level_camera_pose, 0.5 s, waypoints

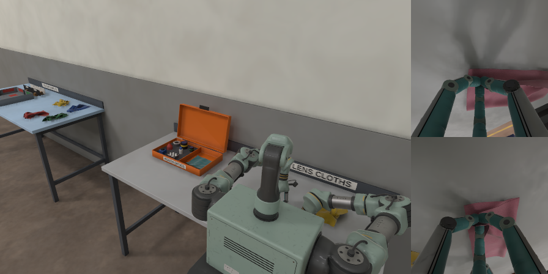R 410 941 933, -18 97 15, -90 -22 39, 0, tips 0 -8 144, 6 1 144, -7 4 144. L 383 943 1149, -9 98 -20, 72 -7 -69, 0, tips 0 9 144, 6 -2 143, -6 -3 143. Base. Camera 966, 0 43 90, 100 -1 0
R602735483482597515410478539000t500500500i500500500m500500500 L596736537491598480572493431000t500500500i500500500m500500500 B500500500

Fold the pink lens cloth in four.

R599733483t500510494i484494490m516491490 L594733537t500489494i486506491m515508490
